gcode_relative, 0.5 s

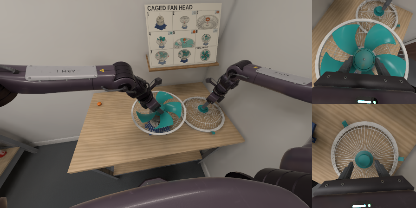R 526 -428 106, 16 11 -98, 56 -83 0, 65. L 485 -87 191, 17 -45 -88, -93 -36 0, 65. Base. Head -10 49. Camera 133 -16 632, 65 -11 -76, -17 -99 0

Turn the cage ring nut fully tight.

T2 G91 G1 X-0.2 Y-0.1 Z-1.1 A0.0 B0.0 C0.0 S86.3
